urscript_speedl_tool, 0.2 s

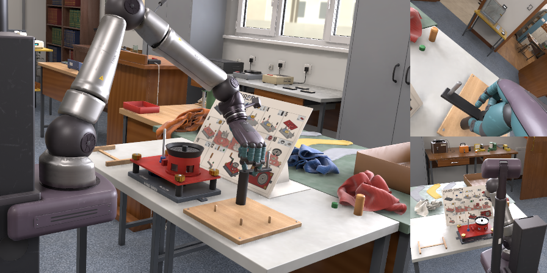R 155 393 1307, 0 100 0, 63 0 -78, 12, tips 16 28 124, 16 65 125, 7 44 74, -10 40 66, -22 39 60. Base. Camera 489, 2 23 97, 100 -8 0

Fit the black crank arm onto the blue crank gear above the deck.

speedl(in_tool([0.000, 0.000, 0.000, 0.00, 0.00, 0.00]), a=5)
rq_move(238)
set_thumb([0.000, 0.012, 0.000])
set_index([0.000, -0.012, 0.000])
set_middle([0.000, 0.000, 0.000])
set_ring([0.000, 0.000, 0.000])
set_little([0.000, 0.000, 0.000])
set_base([0.000, 0.000, 0.00])
